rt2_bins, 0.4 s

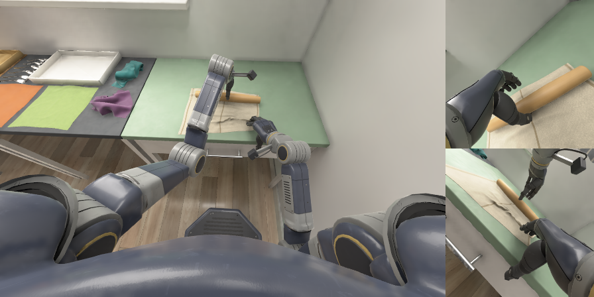R 469 -110 808, 32 12 -94, 88 32 34, 96, tips 15 -12 123, 21 105 125, 4 106 126, -13 106 122, -27 101 104. L 682 3 865, 14 -1 -99, -99 9 -14, 71, tips 15 -5 124, 21 -91 125, 4 -91 125, -13 -91 122, -28 -92 108. Base. Head 3 60. Camera 99 3 1334, 49 3 -87, 5 -100 0

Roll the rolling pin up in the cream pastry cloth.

0 128 128 127 128 128 128 0 128 128 128 128 128 128 128 128 128 128 128 128 128 128 128 128 128 126 128 128 128 63 128 128 128 128 128 128 128 128 128 128 128 128 128 128 128 128 128 128 128 128
